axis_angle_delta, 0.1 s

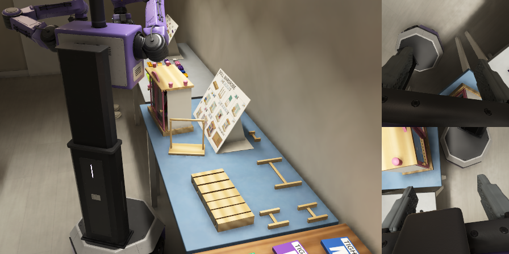R 403 49 413, -37 -27 -89, -58 82 0, 94. L 413 300 349, 0 -1 -100, 87 -50 0, 94. Base. Camera -1399 -792 962, 84 22 -49, 26 -97 1

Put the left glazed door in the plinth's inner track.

done
